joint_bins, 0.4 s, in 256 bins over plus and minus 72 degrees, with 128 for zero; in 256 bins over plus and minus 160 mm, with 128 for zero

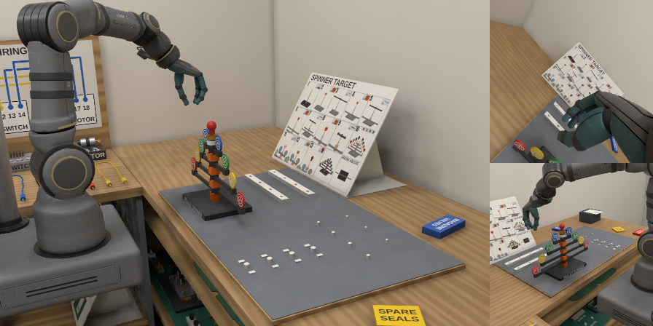R joints -9 -3 35 102 -30 53 55, 410 253 250, 3 0 -100, 100 2 3, 14, tips 13 26 104, 21 53 106, 6 53 105. Torso joints 493. Base. Camera -5 -1045 487, 38 88 -29, 91 -41 -4

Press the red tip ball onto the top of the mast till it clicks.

132 106 105 137 154 129 91 45 128 128 128 128 128 128 128 128 128 128 128 128 128
